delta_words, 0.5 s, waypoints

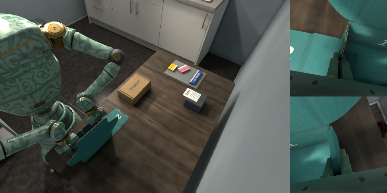R -316 922 304, 38 87 -32, -63 -1 -78, 9. L -201 918 469, 46 81 -37, -63 0 -78, 5. Base. Camera 945, 3 79 61, 100 -4 0

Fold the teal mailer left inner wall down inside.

R near 2 tipnear 1 tipright 1 close 9 L left 13 up 59 away 17 tipaway 3 tipleft 5 open 17 B500500500
